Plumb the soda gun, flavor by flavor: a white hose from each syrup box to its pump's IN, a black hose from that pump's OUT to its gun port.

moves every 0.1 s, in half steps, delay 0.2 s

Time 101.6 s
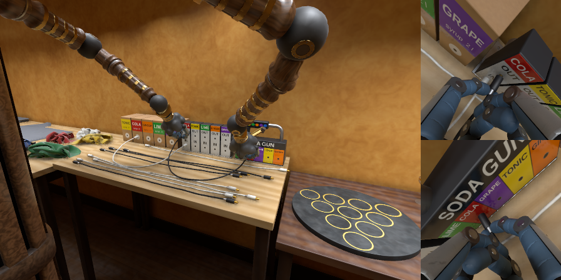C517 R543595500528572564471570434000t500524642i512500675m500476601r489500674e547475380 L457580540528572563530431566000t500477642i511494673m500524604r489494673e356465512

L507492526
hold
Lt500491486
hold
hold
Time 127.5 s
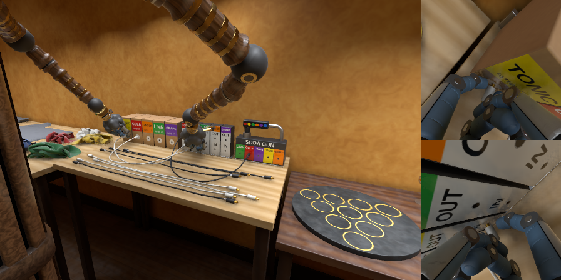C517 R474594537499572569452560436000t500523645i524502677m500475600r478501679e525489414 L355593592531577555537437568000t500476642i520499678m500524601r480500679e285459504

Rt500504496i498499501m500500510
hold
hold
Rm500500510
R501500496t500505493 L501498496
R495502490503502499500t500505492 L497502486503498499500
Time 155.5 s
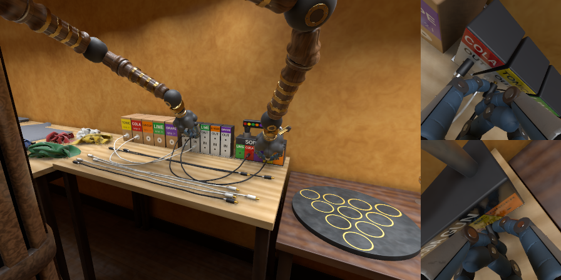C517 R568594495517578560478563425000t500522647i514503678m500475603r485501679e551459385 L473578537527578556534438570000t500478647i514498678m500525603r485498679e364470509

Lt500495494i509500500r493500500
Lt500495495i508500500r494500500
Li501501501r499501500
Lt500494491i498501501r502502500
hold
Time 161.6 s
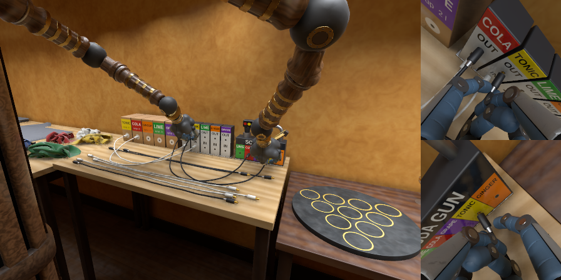C517 R565596489528572563471569434000t500522646i520500679m500476603r480500679e550471370 L470580531529572563530430565000t500478646i511500675m500525603r489501674e363476507

Rt500505494 L497496498
Rt500505495
hold
Rt500505495
Ri487500496r513500496
Rt500506492i481500489r519500489
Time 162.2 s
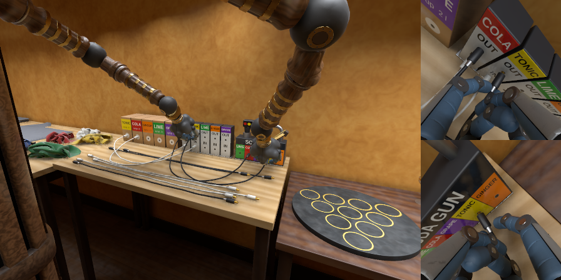C517 R565596489528572563471569434000t500521647i520500679m500476604r480500679e550471369 L470580531529572563530430565000t500478647i511500675m500524603r489501674e363475507

Rt500506491i481500489r519500489
Ri481500488r519500488
Ri482500488r518500488
Rt500505493
Rt500505494i482500487
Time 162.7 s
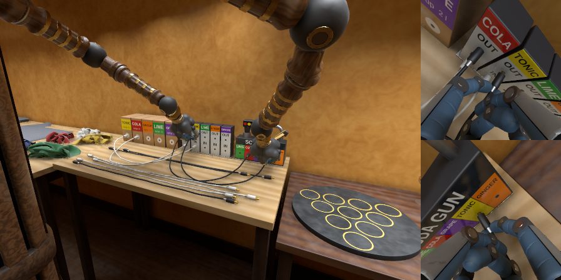C517 R565596489528572563471569434000t500522646i511500676m500475603r488500676e550471370 L470580531529572563530430565000t500478647i511501675m500525603r489501674e363475507

Rt500505495
Rt500505496
Rt500505495
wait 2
R501494503 L499496504
R503490509 L504494512
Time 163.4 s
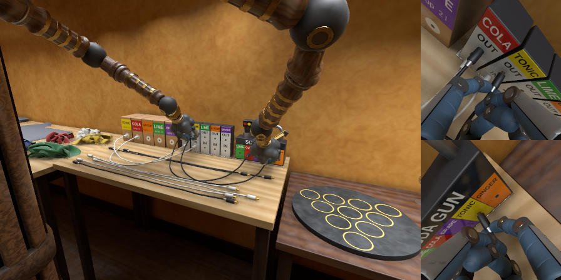C517 R565596489528572563471569434000t500522647i511500676m500476604r488500676e550471370 L470580531529572563530430565000t500478647i511501675m500525603r489501674e363475507

R508488517 L507492519
R511490524 L507492526
R514490526 L507492529e514488500
R513490528t500505495i482494488r517494489 L508492532e514488500
R514492526i482493488r518493489 L509492530t500495492e510494499
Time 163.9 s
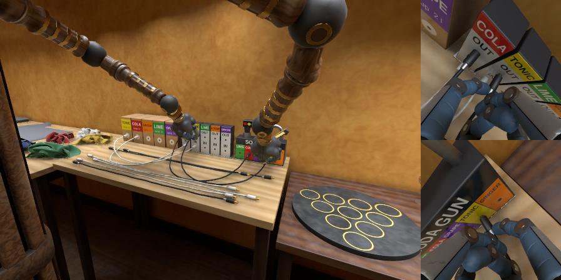C517 R566594491528572563471569434000t500522647i511507675m500475603r488507675e550469373 L472579533529572563530431566000t500478646i511494674m500524603r489494673e364474507

R515494524t500506492 L507494529t500495493
R514494519501502498500 L505492529503498499500
R513490520 L505492529t500495495
Rt500505493 L504494524t500495495
R510492521 L501492524t500495496
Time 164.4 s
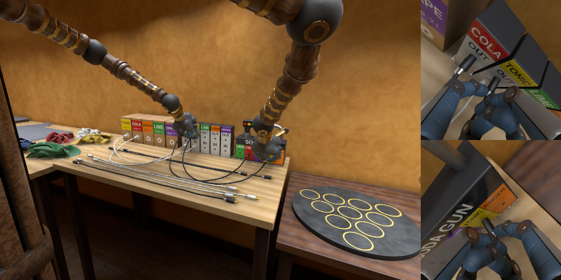C517 R567594493528573563470568433000t500522646i511511674m500476604r488511674e550468376 L473579535529573562530431566000t500478646i511491673m500525603r489491673e365473507

R508490520 L501490524t500495495
hold
R511490519 L504490524
R511490517 L503490521
R506496506 L500496512
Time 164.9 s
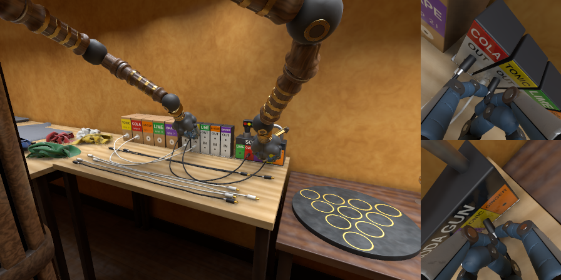C517 R567593493528573562470568433000t500521646i511513674m500476604r488513674e551467377 L473578535529573562530431566000t500478647i511490673m500524603r489490673e365473507

R501500496 L496502499
R494504487e497522472 L490506489
R490506482 L489508483
R492502487i482495488r518495489 L492504487
Rt500506494i481500488r518500489 Li482501488r518501488
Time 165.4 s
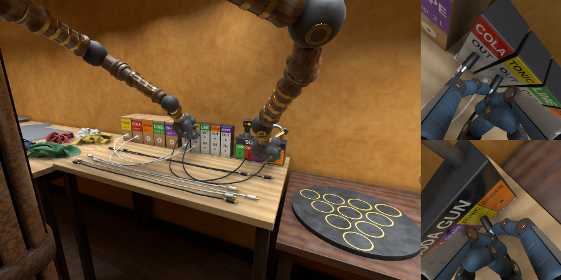C517 R566595491528572563471569434000t500522646i511502675m500475604r488502675e551470372 L471580533529572563529431566000t500479648i511498674m500525603r489498674e364474507

R496496495i481501487 Lt500494491i482499488r518499488
Rt500505495 Lt500494491
R496496495
Ri481502487r518502488
hold
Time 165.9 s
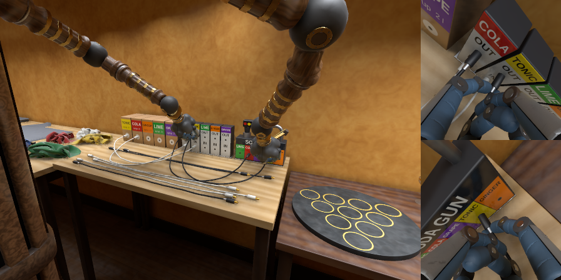C517 R566595491529572563471569434000t500521647i512501675m500476604r488501676e550471370 L471580533529572564529430565000t500478646i511500674m500525603r488500674e364475507

Lt500495494i487499491r513499491
Lt500495495i509500500r491500500
Lt500495496
Lt500495495i509499500r491499500
Lt500494491i508500503m500501508r491500503
Li500500503r500500503
Li495500501r506500501
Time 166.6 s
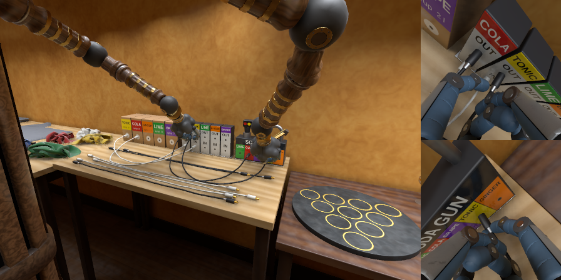C517 R566595491529572563471569434000t500522647i512501675m500475604r488501676e550471370 L471580532529572564529430565000t500479648i520500674m500524604r480500673e363475507

L497498498i493500501r508500500
Lt500495494i496500502r504500501
Li500500503r500500503
Lt500495495
hold
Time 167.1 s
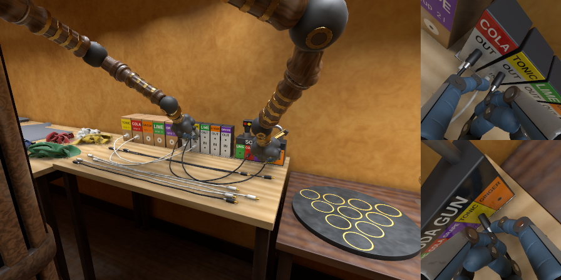C517 R566595491529572563471569434000t500521648i512501675m500476604r488501676e550471370 L471580532529572564529430565000t500478646i516500678m500525603r484500676e363475507

Lt500495496
Rt500505493i486502490r513502491 Lt500495495
Rt500505494i509500501r491500501 Lt500494492
Lt500494491
Ri509500500r491500500
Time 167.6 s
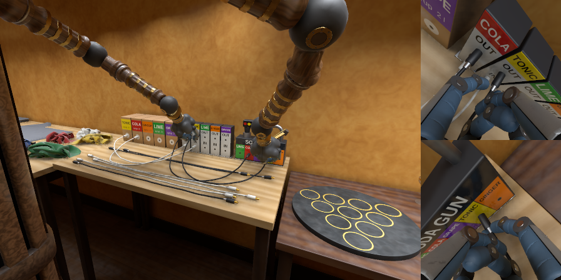C517 R566595490529572563471569434000t500521647i512501675m500475604r487501675e550471370 L471580532529572564529430565000t500478647i518500679m500524604r483500679e364475507

Rt500506491i507500501r493500501 Lt500495493
Ri501499502r500500502
Ri497499502r503499502 Lt500495494
Ri494499501r505499501 Lt500495495
Ri497500501r503499501 Lt500495496
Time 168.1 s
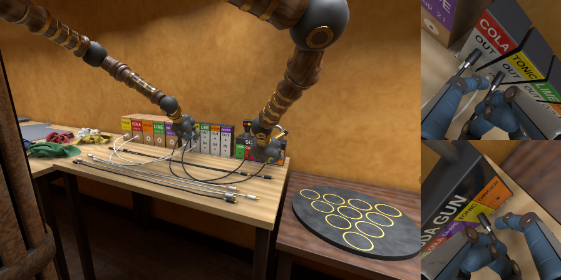C517 R566595490529572563471569434000t500522646i521500677m500476604r480501678e550471370 L471580532529572564529430565000t500478646i518500679m500525603r483500679e364475507

Rt500505494 Lt500495495
Rt500505495i500500501 Lt500494492
Rt500505495 Lt500494491
Rt500505495
Lt500495493
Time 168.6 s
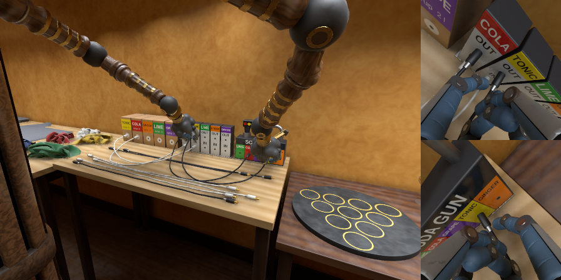C517 R566595490529572563471569434000t500521647i518500679m500475603r482500679e550471370 L471580532529572564529430565000t500478646i518500679m500524603r483500679e364475507

R497492498t500506492 L496492495
R492470487t500506491 L491470485t500495494
R486446474 L484450470t500495495
R481428459t500505493 L471444445t500495496
R475418450 L457450431500496500500t500495495
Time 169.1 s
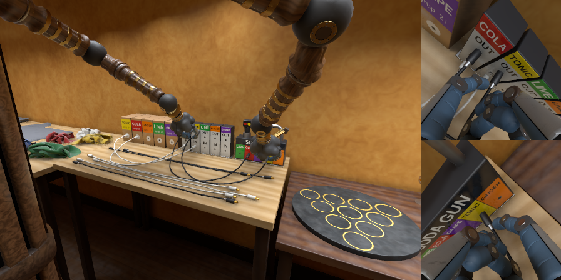C517 R564589487529572563471569434000t500522646i517500679m500476604r482500679e552466367 L470575529529572563529430565000t500479647i518500679m500525603r483500679e362472508

R469416446t500505494 L432466439502486501500t500494491e480496506
R461424446499504502500t500505495 L409484460503474502500e475510502
R454446453497518505500t500505495 L398498481504464501500e471524497
R449468462493534507500 L392506494504460501500
R442482469492544509500 L390510497503460502500t500495494
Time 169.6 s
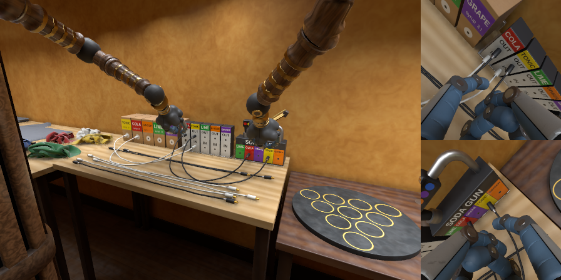C517 R556570473531573561466569436000t500521648i517500679m500475604r482500679e556449355 L450567516518571569518429568000t500478645i517500679m500524603r483500679e353472510

R439492469489548510500t500506491 L390510497505460503500
R436498470489550510500 L391508495505458503500t500495495
R437500468490550508500 L391508495505458503500t500495496
R436502470491550506500 L391508495505460503500t500495495
R439506469492550502500t500505494 L390508497506460502500
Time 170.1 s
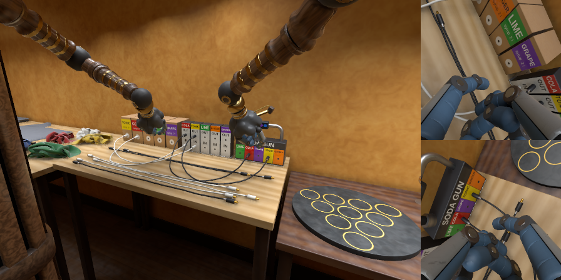C517 R541568464546580537435559452000t500522646i517500679m500476604r482500679e555456362 L420569515491568573494427568000t500479648i517500679m500525603r483500679e340481508

R439510472495550497500 L388510499506458502500t500494491
R440512475498550492500t500505495 L388508499503458502500t500494491
R441514473500552488500t500505495 L390508497503460502500e445522485
R443516474500552488500 L390510497505460503500e461496498
R446520477500550488500 L391518498505458503500e471480507
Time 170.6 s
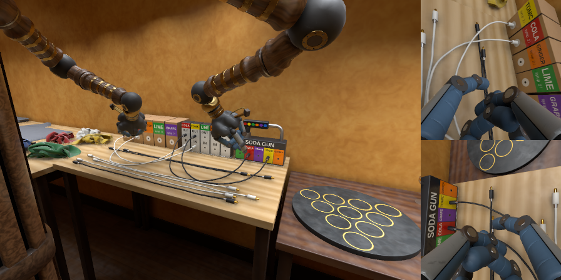C517 R526570455559580511422560484000t500521648i517500679m500475604r482500679e548476374 L390571515465566567471424559000t500478646i517500679m500524603r483500679e324489504

R450524477499550487500t500506491 L395524500505458503500t500495494e472482506
R450530477499550487500e440582547 L402534500503460502500t500495495e467500495
R452536478499546487500e456534574 L411542501503462502500e465518484
R449548476497534483500e464494606 L421552501502464504500e469532478
R452558475493520478500e457488617 L429558499502466504500t500494491
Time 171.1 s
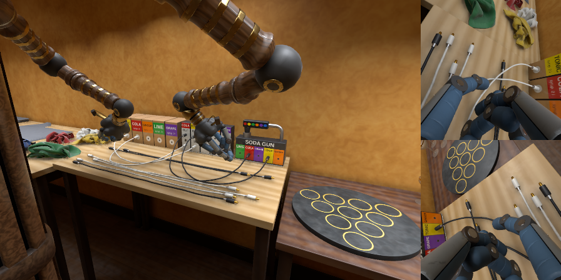C517 R513577448566573482429568519000t500522646i517500679m500476604r482500679e535495388 L363578514442562553454422541000t500479647i517500679m500524604r483500679e314487503

R455570478491514477500t500505494e441508605 L435562501502468504500
R463566480493514481500t500505495e437522578 L445558500502474504500
R478540486497508491500t500505495e459518540 L468534498501486503500t500495493
L491508496500496500500t500495494
Rt500506494
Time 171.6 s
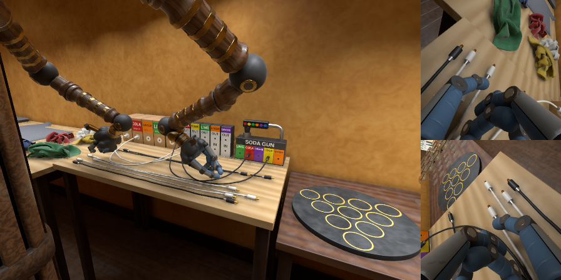C517 R503593442574559468446581524000t500521648i517500679m500475604r482500679e522496410 L347593514429559538448419528000t500478645i517500679m500525603r483500679e309496497

Rt500506491 Lt500495495
R500500500500500500500 Lt500495496
Lt500495495
R498498499 L500500500
Rt500505494 Lt500494491
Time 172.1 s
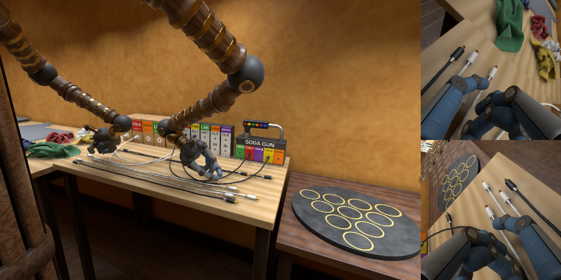C517 R503593442574559468446580524000t500522646i517500679m500476604r482500679e522497410 L347593514429559538447419527000t500479648i517500679m500524604r483500679e309496497

L502498497t500494491
Rt500505495
Rt500505495
hold
R518506490t500506491e507484507 L480504508t500495494
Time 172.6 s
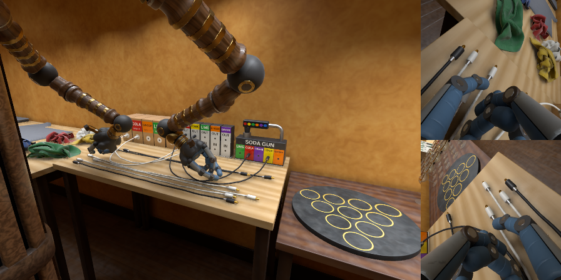C517 R503593442574559468445580524000t500521647i517500679m500476604r482500679e522496410 L347593514429559538447419527000t500478646i517500679m500525603r483500679e309496497

R549516477e523466505 L451514523t500495495
R566524469500502500500e528470490 L437520530
R563526470 L441524528
R543526478t500505494 L459522519t500494492
R519524489 L480520506t500494491
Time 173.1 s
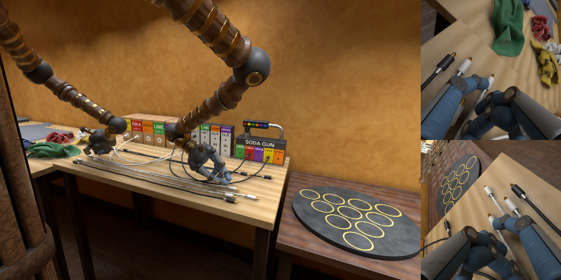C517 R515598437574559468446581524000t500522645i517500679m500475604r482500679e527491408 L336597520429559538448419527000t500479647i517500679m500524604r483500679e302493496

R505520496t500505495 L494520501t500494492
R501520498t500505495 L500520500
R499516497 L501514498t500495494
Rr501501500
Rt500507491m500499508 L499508497t500495495r501499500
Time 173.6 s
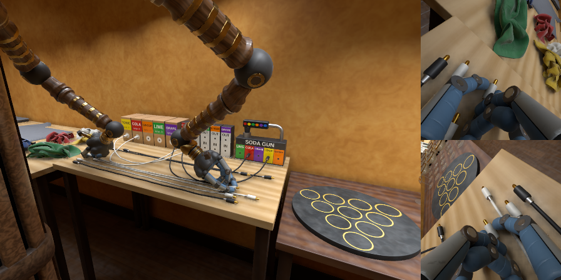C517 R518602436574559468446580524000t500521647i517500679m500475604r482499679e527493407 L333602521429559538447420527000t500478645i517500679m500525603r482500679e302495495

Rr502502500 L499508497t500495496m500500509
Lt500494495i497500500r499499500
Rr503502499 Lt500494492i481500489
Rt500507493m500499509 Lr519500489
Rt500506494 Li481500488
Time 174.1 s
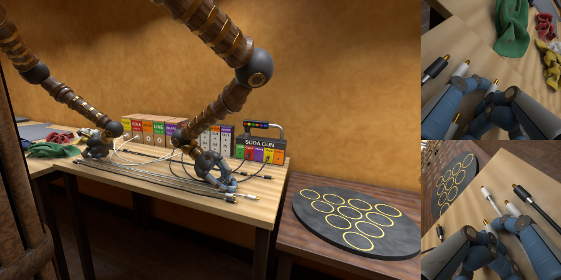C517 R518602435573560468445580525000t500521645i517500679m500475604r483500679e527493406 L333602521429560538447420528000t500479645i514500678m500525604r481500679e302495495

R497510498498500499500t500506495r503501498 Li482499487
Rt500506495r502501498 Lt500494494
Lt500494495
Rt500507491r501501498
Rr500501499 Lt500494496i482498488
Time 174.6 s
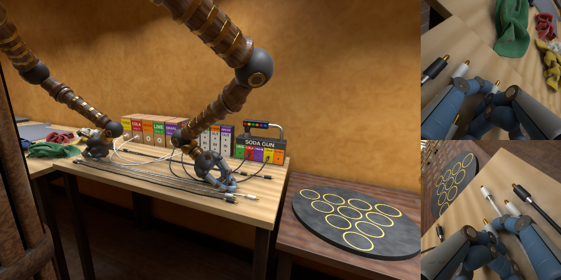C517 R518602436573560468445580524000t500520646i517500679m500475605r483500678e527493406 L333602522429560538447420528000t500479644i511501676m500525603r482499679e302495495

Rr500501500 Lt500494497
Ri500501501
Rt500507493r500500502
Rt500507494r500500502
Ri501502501r500500502
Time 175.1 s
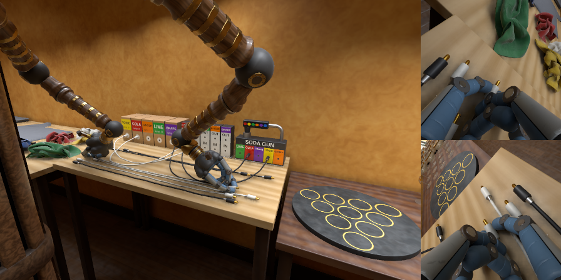C517 R518603435573560468445580524000t500520645i517500679m500474604r483500678e527493406 L333602521430560537446420528000t500479645i511501676m500524604r481499679e301495495

Rt500507495i486501494r512500496
Rt500506495i481501488r519500488
Rt500507495
Rt500507491
hold
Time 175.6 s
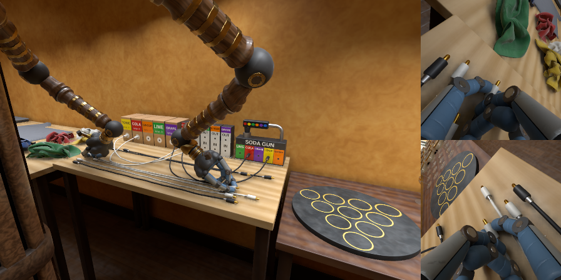C517 R518603436573560468445580525000t500520646i514500678m500475605r485500679e527493406 L333602521430560537446420528000t500478645i511501676m500525603r481499679e301495495

hold
hold
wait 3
Lt500495494i509500500r502501500
Li509500501r503502499
Lt500495495i509500500r504503499
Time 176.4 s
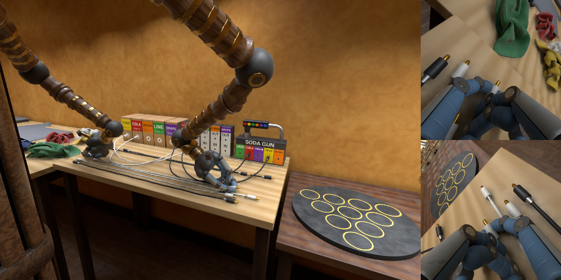C517 R518603435573560468445580525000t500520645i514500678m500474604r485500678e527493406 L333602521430560537446420528000t500478645i511501676m500525603r481499679e301495495

Lt500494496i509500500r504502498
Li502500499r501500500
Lt500494492i499500499r499498500
Li496500500m500501508r497497501
Lr497496500
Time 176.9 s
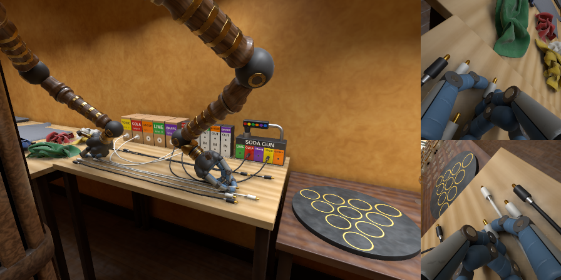C517 R518603435573560468445580525000t500520645i514500677m500474605r485500678e527493406 L333602521430560537447420528000t500479646i522501675m500524604r484501679e301495495

Lr498498500
Lt500494494r500499500
Lt500494495r501501500
Lt500494496m500500509r502502500
Lt500494496r503502500
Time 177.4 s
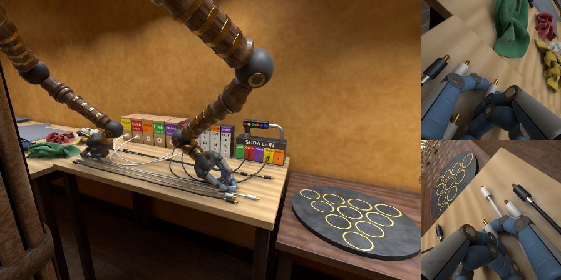C517 R518603435573560468445580525000t500520645i514500678m500474604r485500678e527493406 L333602521429560538447420528000t500479644i518501675m500525603r482499679e302495495

L500506500t500494496r501501500
L502506501r500499500
L502506501t500494492
hold
hold
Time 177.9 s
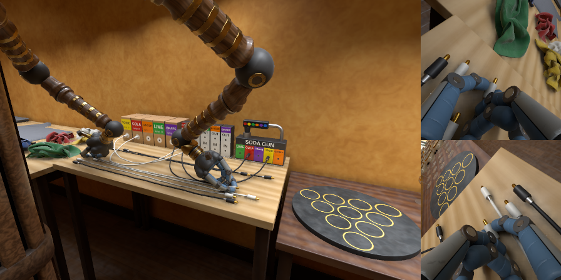C517 R518603435573560468445580525000t500520645i514500677m500474605r485500678e527493406 L333602521429560537447420528000t500479646i518501675m500525604r483500679e302495495

Lr500500499
Lt500494494r501500499
L503504499502498501500t500494495i486499494r498500499
Lr519500489
Lt500494496i486499493
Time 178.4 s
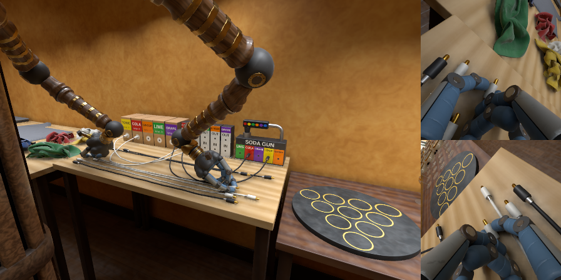C517 R518603435573560468445580525000t500520645i514500677m500474604r485500678e527493406 L333602522429560538447420528000t500479645i518501675m500525604r482500679e302495495

L500506500t500494495i485499492r519501489
Lt500494492i484499490r519501488
hold
hold
hold
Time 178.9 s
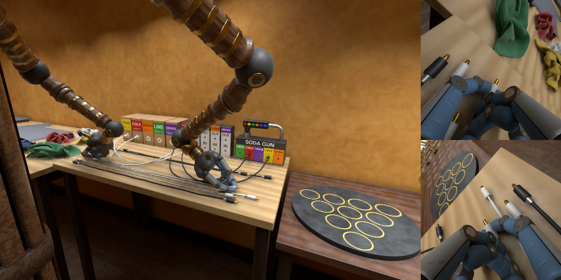C517 R518603435573560468445580525000t500520645i514500677m500475605r485500678e527493406 L333602522429560537447420528000t500479645i512500674m500525604r484500678e302495495

Lt500494494i485499491
hold
hold
R494492498 L503490499
R491478499 L505474496
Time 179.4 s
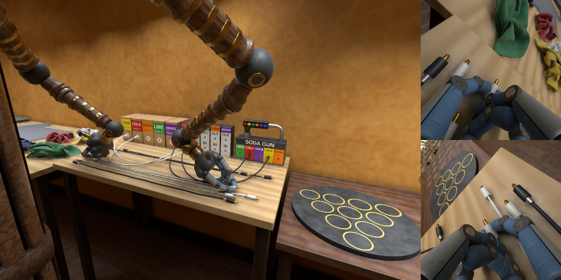C517 R518603435573560468445580525000t500520645i514500677m500474605r485500678e527493406 L333602521429560537447420528000t500479645i512500674m500525604r484500678e302495495

R488460490 L500460486
R484446477500500500500 L493452474500498500500
R481432464504502508500 L486438460496492492500
R479424452506502516500 L477426447491488485500
R477426444504500512500e544440476 L470424433494490487500
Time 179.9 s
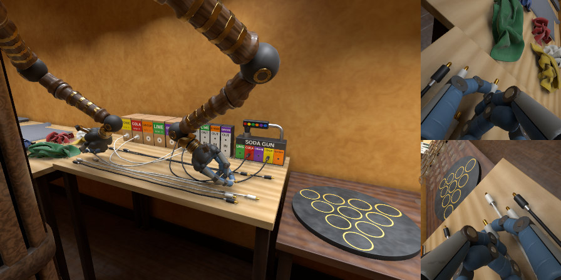C517 R515591432571563469443578525000t500521645i514500677m500475605r485500678e533487402 L333591517430562535444422528000t500479646i512500674m500524604r484501678e295490495

R476430446e527420525 L469430427498498496500e456454502
R488424482501494503500e517406547 L488426463498506499500e490430529
R502416523499488504500e516408534 L511416509497512498500e502422537
R505410547500486507500e516418520 L531410532495516497500
R498404561502482508500 L547404541496518495500
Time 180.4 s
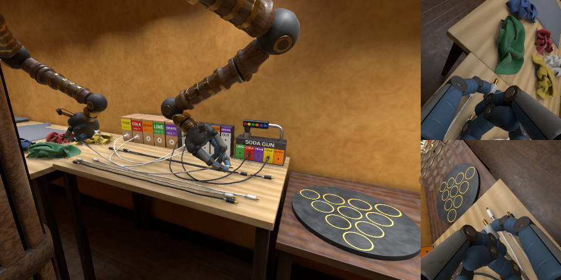C517 R511570425568569475436573524000t500521646i514500677m500475604r485500678e542466404 L329570506436569534439427531000t500479646i512499674m500525604r484501678e283474498

R487414568501474506500 L559412538496526495500e524422537
R476440566499460504500 L562440526497538498500e552410548
R464468565499452502500 L564468518498548499500e560422544
R457484570499450502500 L570484517498550499500e551448531
R451492571499450502500 L576490516498550499500e550458526
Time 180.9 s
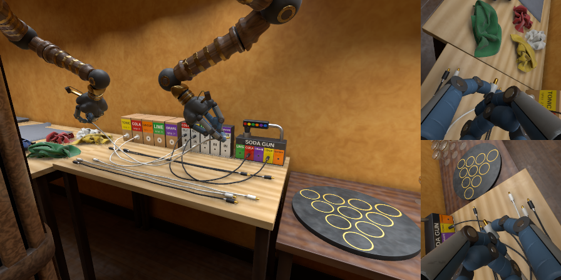C517 R506552444568573496427569503000t500521645i514500677m500475605r485500678e541448413 L345552515451572549449431551000t500479646i512499674m500524604r484502678e291453508

R448494571501448503500 L577494514498550499500e545468520
R447496573501448503500e476480537 L578494513497550498500e527480510
R447496573501448503500e480484527 L577494514497550498500e521476509
R450498573501450503500 L577496514498550499500
R453498572501450503500 L576500516499552497500
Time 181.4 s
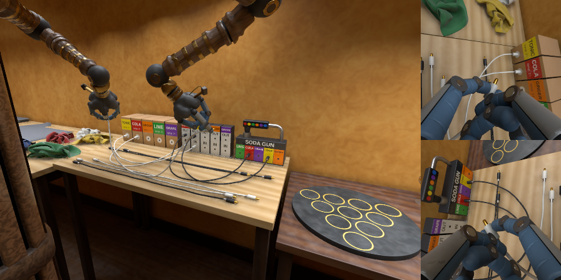C517 R492550465562574527433567468000t500521646i514500677m500475604r485500678e533441425 L367550521478574564478432570000t500479646i512499674m500525604r484502678e302444513

R458502571499448504500 L573504519498552496500
R462510569499448504500 L567510522497550498500
R469522568503452507500e500484500 L563522524497548498500e482500495
R477538571505458510500 L563534532497544498500e478522493
R486556572509466515500e532554459 L560554539498536496500e503530499
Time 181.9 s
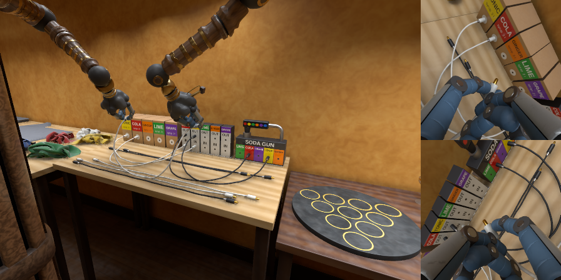C517 R480553486541575551453566441000t500521645i514500677m500475605r485500678e529434430 L388553527509575565513434574000t500479646i512499674m500524604r484502678e305437514

R497580574513478523500e537584450 L558578550499526497500
R512600570515486529500e524594456 L555596555498518499500
R519608565516490527500e518600454 L545604556498516499500
R524608559514490526500 L532604557499514497500e515584491
R525600557512490525500 L528598556499514497500e491608477
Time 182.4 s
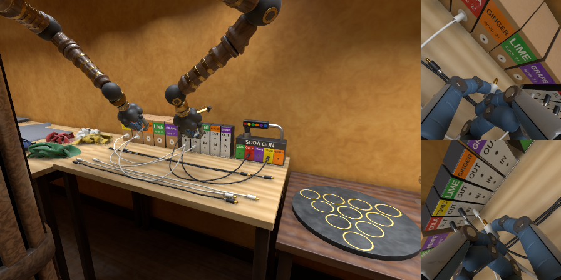C517 R478575507516574565454564438000t500521646i514500677m500475604r485500678e534453422 L404575541524576560530435570000t500479646i512499674m500525604r484502678e313450515

R525580552510494518500 L524578554499510497500e481606471
R522550543505498510500e492564480 L517550547e489582473
R521526538 L513526542e496558481
R522518536 L514516540e504542486
R518512531 L512512532e513524494
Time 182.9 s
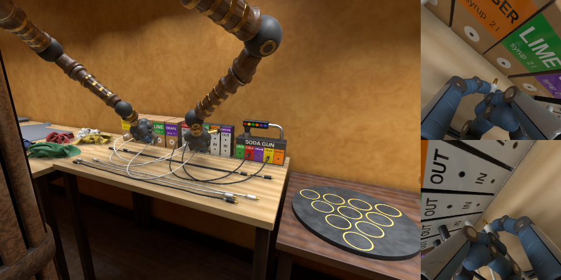C517 R484593522503572570449561440000t500521645i514500677m500475605r485500678e533472416 L411593554530576558535435568000t500479646i512498674m500524604r484502678e311472509

R509504515 L506506516e513510499
Le507504500
hold
hold
R501498498
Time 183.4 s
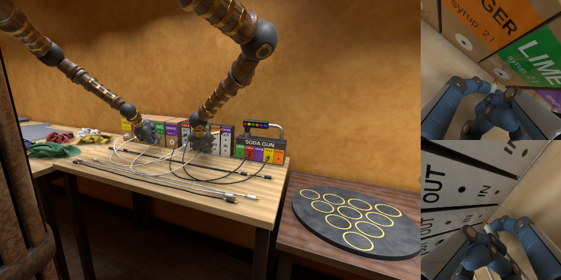C517 R486595526503571570448561440000t500521645i514500677m500475604r485500678e531472417 L413594559530576558534435568000t500479646i512498674m500525604r484502678e312474508

hold
R503500499
R504500498
R502500497
hold
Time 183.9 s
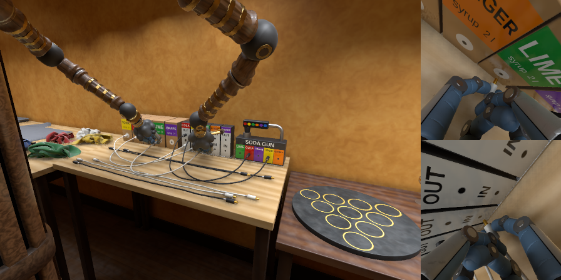C517 R486595526503571570448561440000t500521645i514500677m500475605r485500678e531473417 L413595559530576558534435568000t500479646i512498674m500524604r484502678e312475508

hold
R499496504500498500500 L499494504499510502500
R500494512497496501500 L501492510498516503500
R500494512497496501500 L501492513496514502500
R499496509499496502500 L503496509496510502500
R503498507 L503496507
